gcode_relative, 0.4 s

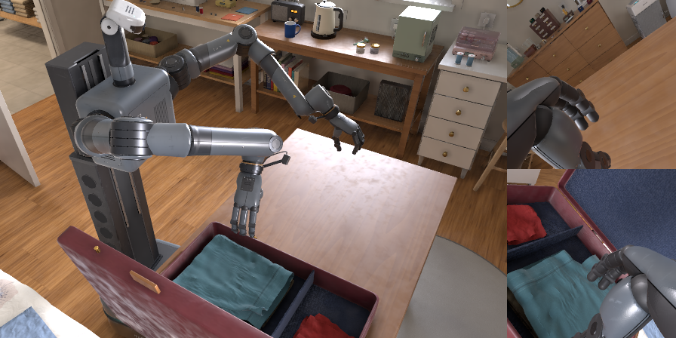R 539 -174 212, -2 0 -100, 14 -99 -1, 75, tips 16 1 124, 28 92 124, 6 92 124, -17 92 121. L 698 360 141, 13 0 -99, -99 4 -13, 41, tips 17 -18 124, 26 -75 124, 6 -75 124, -15 -75 121. Base. Camera 872 -946 1054, -31 72 -62, 93 38 -2

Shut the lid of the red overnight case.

T1 G91 G1 X0.0 Y0.0 Z0.0 A0.0 B0.0 C0.0 S74.7
T2 G91 G1 X0.3 Y-0.5 Z-0.2 A0.0 B0.0 C0.0 S40.9
M100 (base) -113.5 10.8 -11.4
